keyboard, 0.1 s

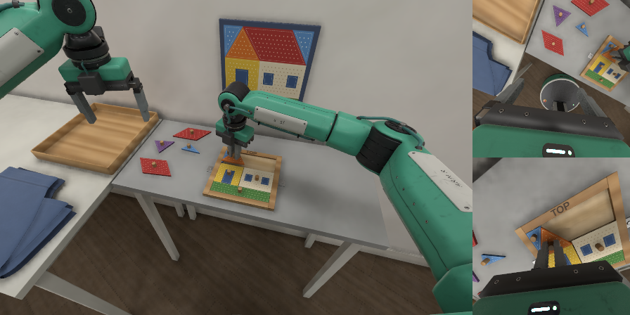R -5 512 512, -1 100 0, 84 1 -54, 12. L -265 286 407, 0 100 0, 100 0 6, 110. Base. Camera 556, 0 72 70, 100 0 0

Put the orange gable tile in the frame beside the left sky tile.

R> f1 x12
